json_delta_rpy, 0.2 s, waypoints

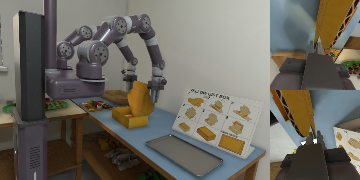R 502 -151 180, -2 0 -100, 99 -12 -2, 16. L 535 151 180, -3 2 -100, -99 10 3, 14. Base. Camera -280 -881 435, 64 75 -18, 77 -63 9

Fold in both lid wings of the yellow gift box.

{"right": {"position": {"x": 0.3, "y": -0.7, "z": 0.1}, "rotation": {"roll": 0.0, "pitch": 0.1, "yaw": -0.1}, "grip": 0.13}, "left": {"position": {"x": -0.3, "y": 0.1, "z": 0.0}, "rotation": {"roll": 0.0, "pitch": 0.0, "yaw": 0.1}, "grip": 0.10}}
